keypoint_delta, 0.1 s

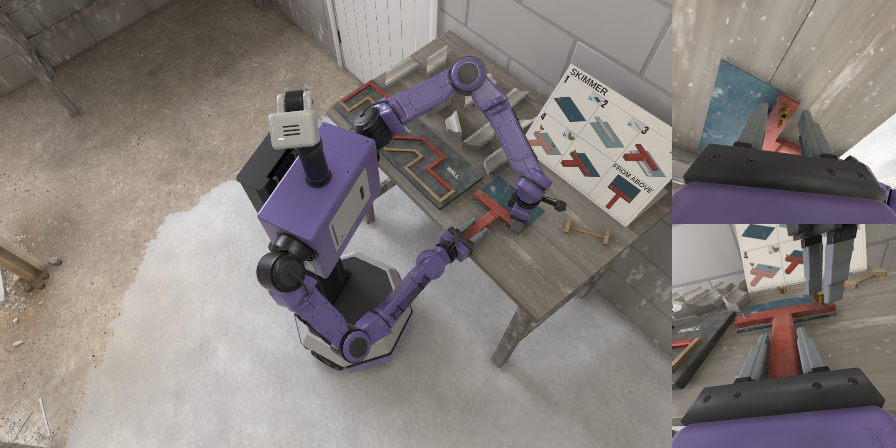R 242 1398 732, 77 17 62, 63 0 -78, 37. L 362 1372 731, 0 100 0, -54 0 -84, 44. Base. Camera 2266, -13 87 48, 99 14 0

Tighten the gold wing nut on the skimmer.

R500500500523500471476500529 L500504500500500500500500500 B500500500
